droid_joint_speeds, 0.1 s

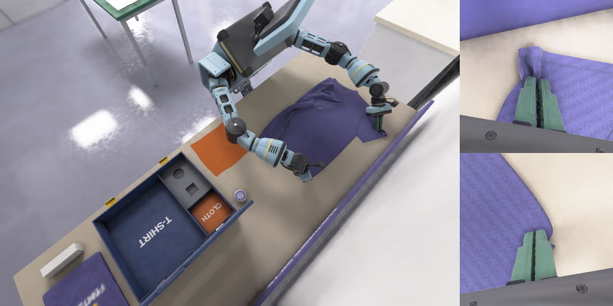R joints 120 31 -89 53 104 -68 -40, 723 -240 817, 23 35 -91, 85 -53 1, 1. L joints 114 27 -82 40 102 -43 -28, 820 256 818, 61 -38 -69, -52 -85 0, 4. Torso joints 303. Base. Camera 785 -739 1850, -37 26 -89, 68 73 -6

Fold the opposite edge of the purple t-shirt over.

[0.01, 0.02, 0.00, 0.04, -0.01, 0.00, 0.02, 1.00, 0.00, 0.00, 0.03, -0.02, 0.04, -0.05, -0.07, 0.94, 0.000, 0.000, 0.000, 0.00]
